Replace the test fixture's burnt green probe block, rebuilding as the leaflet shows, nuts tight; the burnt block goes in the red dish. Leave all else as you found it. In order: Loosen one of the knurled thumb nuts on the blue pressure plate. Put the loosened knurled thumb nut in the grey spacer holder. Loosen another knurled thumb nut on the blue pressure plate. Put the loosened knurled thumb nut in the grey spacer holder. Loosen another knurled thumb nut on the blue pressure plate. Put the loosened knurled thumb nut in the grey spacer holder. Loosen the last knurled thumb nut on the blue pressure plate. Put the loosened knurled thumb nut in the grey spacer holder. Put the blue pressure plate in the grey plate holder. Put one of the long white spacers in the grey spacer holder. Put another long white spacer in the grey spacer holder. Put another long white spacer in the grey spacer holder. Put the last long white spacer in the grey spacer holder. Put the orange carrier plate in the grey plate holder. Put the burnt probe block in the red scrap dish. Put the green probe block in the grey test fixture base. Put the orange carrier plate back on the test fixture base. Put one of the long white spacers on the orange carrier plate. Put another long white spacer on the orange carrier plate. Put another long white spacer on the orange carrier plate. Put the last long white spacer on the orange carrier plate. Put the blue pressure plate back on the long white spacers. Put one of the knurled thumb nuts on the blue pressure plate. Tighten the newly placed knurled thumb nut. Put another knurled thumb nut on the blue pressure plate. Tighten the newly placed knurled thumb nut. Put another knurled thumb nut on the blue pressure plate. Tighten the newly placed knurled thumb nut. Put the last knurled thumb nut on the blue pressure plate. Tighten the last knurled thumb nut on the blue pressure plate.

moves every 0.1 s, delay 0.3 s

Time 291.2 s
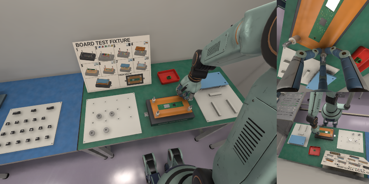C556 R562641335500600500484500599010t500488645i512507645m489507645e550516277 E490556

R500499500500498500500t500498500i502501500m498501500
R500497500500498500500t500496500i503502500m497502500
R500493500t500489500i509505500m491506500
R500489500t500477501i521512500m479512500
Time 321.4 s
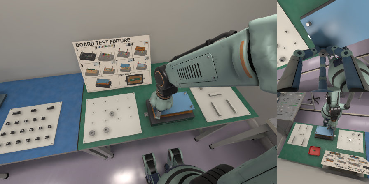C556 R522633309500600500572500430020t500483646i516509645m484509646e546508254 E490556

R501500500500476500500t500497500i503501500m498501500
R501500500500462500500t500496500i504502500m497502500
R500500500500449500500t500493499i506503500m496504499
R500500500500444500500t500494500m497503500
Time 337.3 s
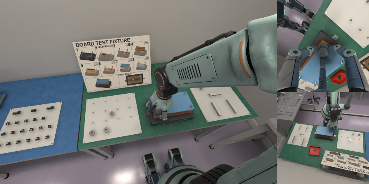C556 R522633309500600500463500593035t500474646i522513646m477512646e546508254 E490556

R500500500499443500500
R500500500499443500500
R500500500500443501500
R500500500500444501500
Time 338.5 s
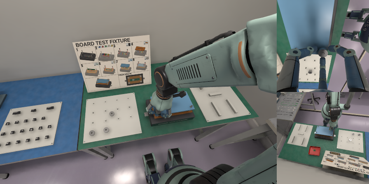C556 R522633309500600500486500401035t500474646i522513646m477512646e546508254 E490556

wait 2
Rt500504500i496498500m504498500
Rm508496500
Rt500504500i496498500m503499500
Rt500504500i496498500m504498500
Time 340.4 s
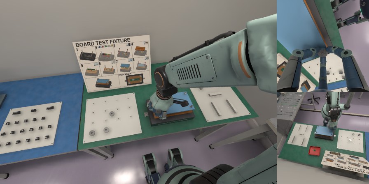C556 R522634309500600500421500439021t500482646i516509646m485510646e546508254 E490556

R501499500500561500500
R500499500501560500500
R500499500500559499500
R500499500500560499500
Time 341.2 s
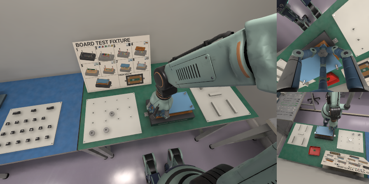C556 R522634309501600500458500591020t500482645i516510646m485510645e546508254 E490556

R501499500500559499500
R500499500500559499500
R500499500501560500500i477486484m522484484
R500499500501560500500
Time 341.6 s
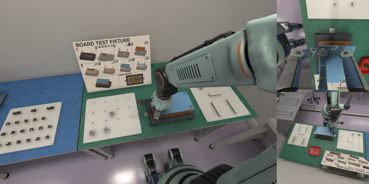C556 R522634309500600499554500584020t500482645i516509646m485510645e545508254 E490556

R500499500500559500500
R500499500500559499500t500516492i479489487m518485487
R500499500500559499500t500512495i483492491m513487491
R500499501500555500500t500513494i481493490m514485490
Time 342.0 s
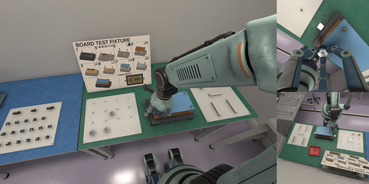C556 R522634309500600500600500510020t500482645i516508645m485510645e546508254 E490556

R500499501500535500500t500515492i478493488m515482488
Rt500518491i475493486m517479486
Rt500519490i473493485m517477485
hold
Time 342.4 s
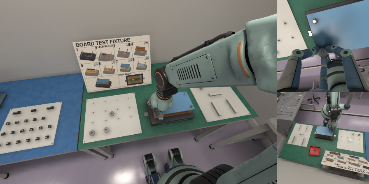C556 R522634309500600500575500434021t500481646i518506645m487513645e546508254 E490556

Rt500514493i479495489m516485489
Rt500505498i493498497m505494497
R500499501500499500500t500499500i501500500m499500500
R500498501500498500500t500497500i503501500m497501500
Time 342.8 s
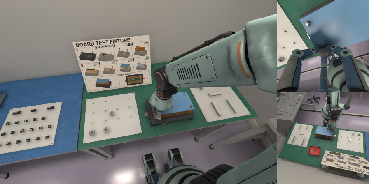C556 R522634309500600500572500431021t500481646i517506645m487513645e546508254 E490556

R500496500500498500500t500495500i504503500m495502500
R500490500t500491500i507507500m491501500
R499485499500497500500t500493501i505507501m490500501
R491483497500488500500m493500501
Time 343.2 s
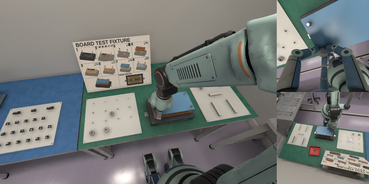C556 R522633309500600500574500433028t500478646i520507646m484515646e546508254 E490556

R479485495500477500500
R465491493500466500500i500501500m499500500
R454497490500458500500i500501500
R449500488499456500500
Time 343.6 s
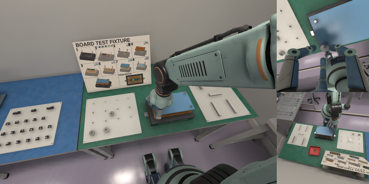C556 R517626308500600500585500447042t500471647i525513646m475515646e548507249 E490556

R448501487499455500500
R447502488499455501500
R446504488499454502500
R448507488499455502500
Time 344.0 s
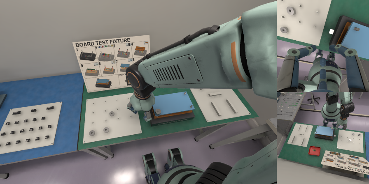C556 R497625303501600500600499509042t500471647i525514646m475515646e543508255 E490556

R448512488499454501500
R451519488499455501500
R454527489499455501500
R464535492499455501500
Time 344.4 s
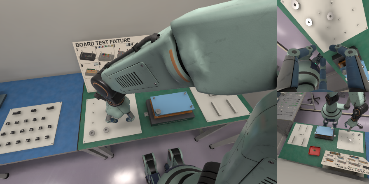C556 R473628298501600500571499570042t500471647i525514646m475515646e531512262 E490556

R474541494499456501500
R485538496500462502500
R494529499500471502500
R499516500500484501500
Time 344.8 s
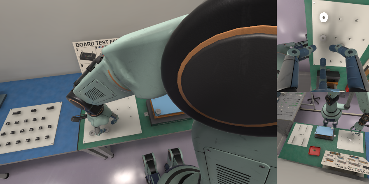C556 R458640295501600500519500598042t500471647i525514646m475515646e518518268 E490556

hold
hold
hold
R500508500
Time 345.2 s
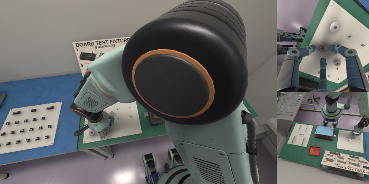C556 R456650294500600500484500599042t500471647i525514646m475515646e510524271 E490556

R500515500
R500515500
R500512500
R500507499
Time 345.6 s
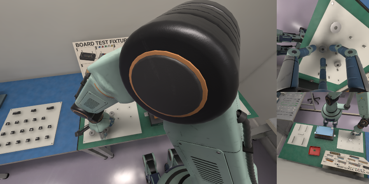C556 R456654294500600500484500599042t500471647i525514646m475515646e508525273 E490556

hold
R500500500
hold
Rt500507500i495497500m504497500
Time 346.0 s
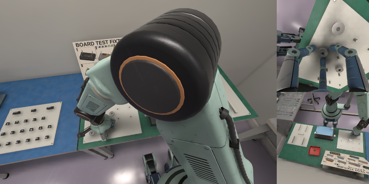C556 R455657294500600500484500599042t500471647i525514646m475515646e506527274 E490556

Rt500512500i490494500m510494500
Rt500508500
Rt500506500i495497500m504497500
Rt500502499
Rt500510496i489494495m510494495
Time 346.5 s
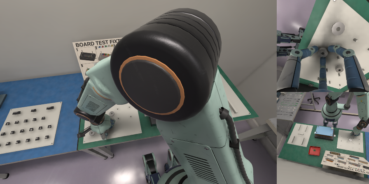C556 R456657294500600500484500599028t500479647i519511647m480512647e506527274 E490556

Rt500517491i480489488m520489488
Rt500521489i474485482m526485483
R500499500m525486484
R500495500
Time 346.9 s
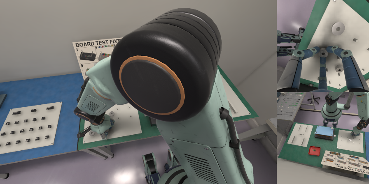C556 R456657294500600500484500599021t500483646i516510647m483509646e506527274 E490556

R500489500500498500500m525488485
R501478501500492500500
R504467502500484500500
R513457505499477500500
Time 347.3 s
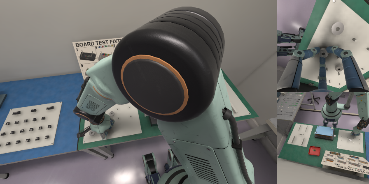C556 R455655294500600500483500599020t500483646i516510646m483508645e507525273 E490556

R522452509499472500500
R534456514500469500500
R543464517500468499500
R549475520500469499500
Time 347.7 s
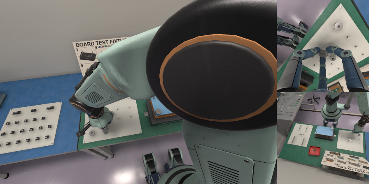C556 R461637296499600500453500588020t500483646i516510646m484509645e520517267 E490556

R552484522500469499500i475484483m525489485
R555492522500469499500
R556496522500469499500
R556499523500469499500
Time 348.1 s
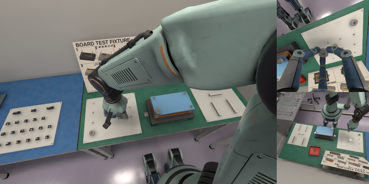C556 R479626303499600500421499561020t500483646i516510646m484509645e533512262 E490556

R556500523500469499500
R557501523500469499500
R556500523500469499500
R556500523500469499500
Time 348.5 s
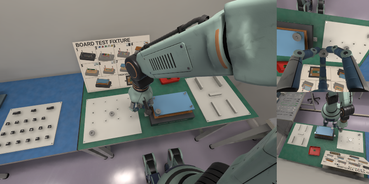C556 R506624314499600500401499512020t500483646i517509646m484509645e544509256 E490556

R556501523501469499500
R556501523501469499500
R557501523501469499500
R556501523500469499500
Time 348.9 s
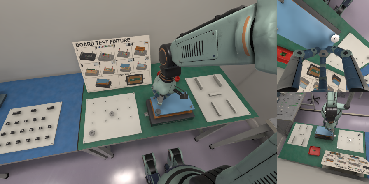C556 R527624322499600499404499472020t500483646i517509646m484509645e545508256 E490556

R553503522500470499500
R540510516501474499500
R526515510501480499500i474485482m525489485
R513511505501489499500
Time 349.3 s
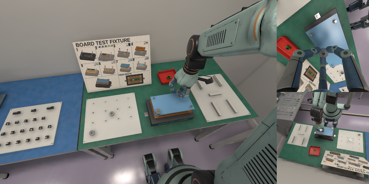C556 R552624332499600499428499431020t500483646i517509646m484509645e547510261 E490556

hold
R500501500500500499500
hold
hold
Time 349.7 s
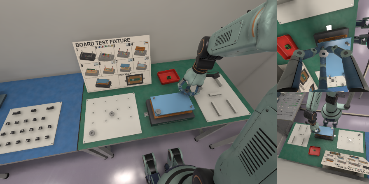C556 R561629336499600500447499415020t500483646i517509646m484510645e549512268 E490556

R501500501
R501501502
R501503501
R500504500
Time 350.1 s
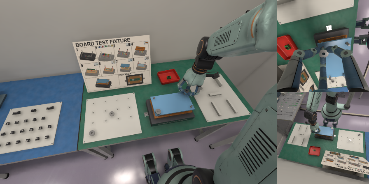C556 R561629336500600500447500415020t500483646i517509646m484510645e549512269 E490556

R500505500i473486482
R500504500
R500502500
hold
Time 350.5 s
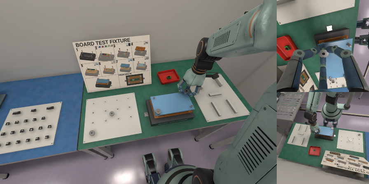C556 R562630336500600500447500415020t500483646i517509646m484510645e550513270 E490556

hold
R500502500
R500505500
R500505500
R500503500500504500500
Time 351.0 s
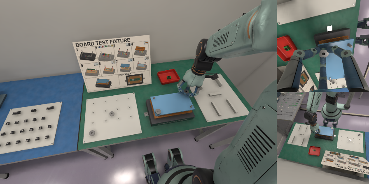C556 R562631336500600500447500415020t500484646i517510646m484510645e550513271 E490556

R501502500500525500500
R501501499500547499500
R501501499500558499500
R500501499500559500500
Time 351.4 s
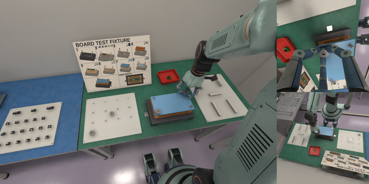C556 R562633336500600500434500425020t500484646i517510646m484510646e550514272 E490556

R500501499500559500500
R500501499500559499500
R500501500500559499500
R500501500500560500500
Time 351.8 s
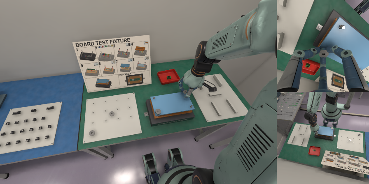C556 R562633336500600500400500492020t500484646i517509646m484510646e550514271 E490556

R499501500500559500500
R499501500500559499500t501518490i472486481m524489485
R499501501500560499500
R499501501500559500500
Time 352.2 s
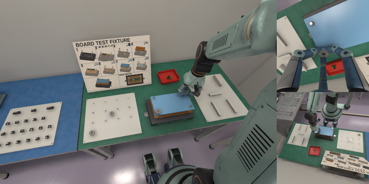C556 R562633336500600500439500580020t500484646i517509646m485510645e550513271 E490556

R500501501500559500500
R500501501500559499500
R500501502500559499500
R500501502500560499500
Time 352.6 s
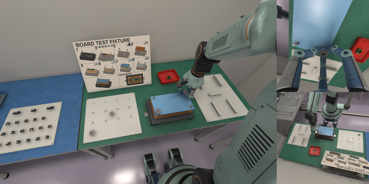C556 R561633335500600500525501597020t500483646i517509646m485510645e550513271 E490556

R501501502500559499500
R501501502501560499500
R501501501501560499500
R501500501500559500500
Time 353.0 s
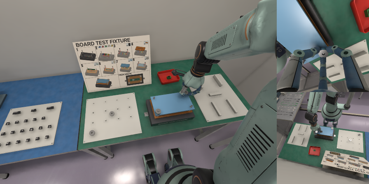C556 R561633336500600499591500542020t500483646i517509646m485510645e550514272 E490556

R502500501500560500500t501519490i472488481m524490486
R502501501500559499500
R502501500500560499500
R502500500500556500500
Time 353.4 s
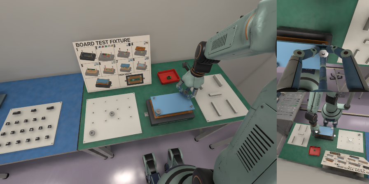C556 R561633336500600500589500455020t500483646i516509646m484509645e550513271 E490556

R502500500500534500500
hold
R501501499500502499500
hold
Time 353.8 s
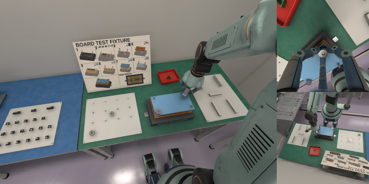C556 R561633336500600500537500407020t500483646i516509645m484509646e550513271 E490556

hold
R501501499499498500500t501514493i479489488m519492490
R501501499499496500500t500505498i492496497m507497497
R501501499500487500500t500499500i501500500m499501500
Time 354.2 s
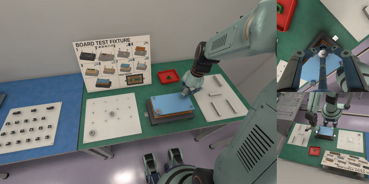C556 R561633336500600501532500405020t500483646i516510645m484509646e550513271 E490556

R501501499500476500500t500497500i503502500m498502500
R501501499500462500500t500495500i504502500m497503500
R501500500500449501500t500494500i506503500m496504500
R500499500500444501500t500494500i504502500
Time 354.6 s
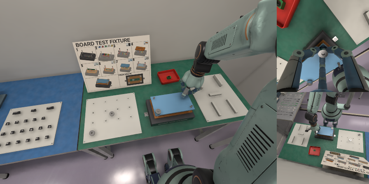C556 R561633336500600500550500413025t500480646i517511646m481509646e550513271 E490556

R500500500500444500500t500497500m498502500
R500500500500443500500
R500500500500443500500
R500499501500443501500i500500501
